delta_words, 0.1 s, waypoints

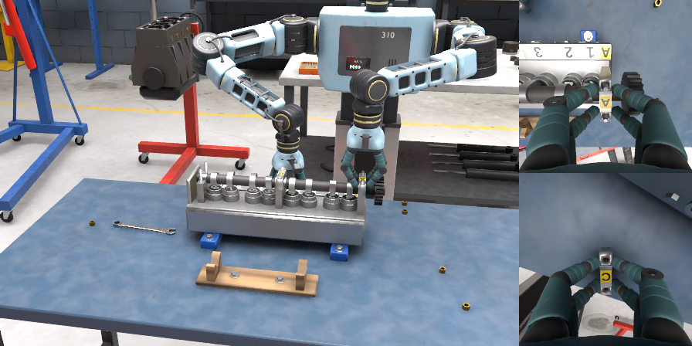R 71 690 1384, 0 100 1, -97 0 -25, 11, tips 19 -13 131, 19 14 131, -19 14 131, -19 -13 131. L 235 548 1173, 0 100 0, 98 0 -19, 17, tips 19 16 130, 19 -17 131, -19 -17 131, -19 17 131. Base. Camera 1516, 0 41 91, 100 1 0

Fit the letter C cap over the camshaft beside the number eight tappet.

R up 8 tipaway 0 close 11t500513494i500478489m500479489r500520489 L up 8 cw 1 open 4t500504501i500500501m500500500r500505500 B499500500
